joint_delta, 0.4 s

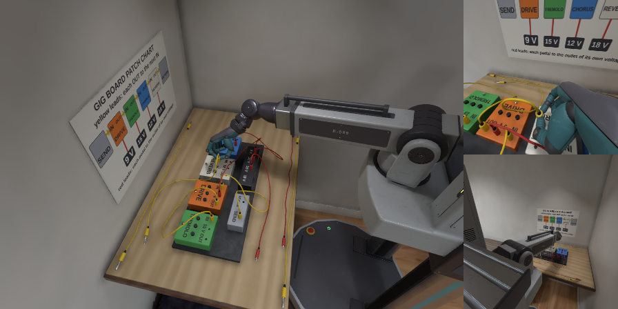R joints 8 80 36 42 -57 -15, 640 62 150, -11 57 -82, 99 7 -9, 0, tips 15 37 105, 19 58 103, 7 32 70, -8 29 63, -17 31 56. Torso joints 695. Base. Camera 348 688 902, 25 -65 -72, -94 -34 -1

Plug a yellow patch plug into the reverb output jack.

R504459494522520470501t502513491i503490494m500500500r500499500l500500501 B500500500
